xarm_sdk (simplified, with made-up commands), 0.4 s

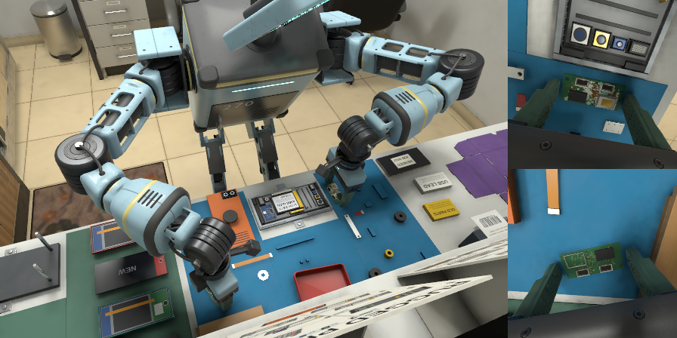R 593 -237 15, -1 0 -100, 94 33 -1, 77. L 421 140 12, 0 -1 -100, -100 -3 0, 75. Base. Camera 882 -269 770, -60 22 -77, 30 95 4
right.set_servo_cartesian([593.4, -237.1, 15.4, -179.5, 0.0, 109.1])
right.set_gripper_position(596)
left.set_servo_cartesian([421.4, 139.6, 12.3, 179.9, -0.7, -88.5])
left.set_gripper_position(578)
base.move(0.0, 0.0, 0.0)

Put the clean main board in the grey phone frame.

right.set_servo_cartesian([593.3, -236.7, 9.7, -179.5, 0.0, 109.1])
left.set_servo_cartesian([415.4, 145.7, 45.2, 179.2, -1.0, -88.5])
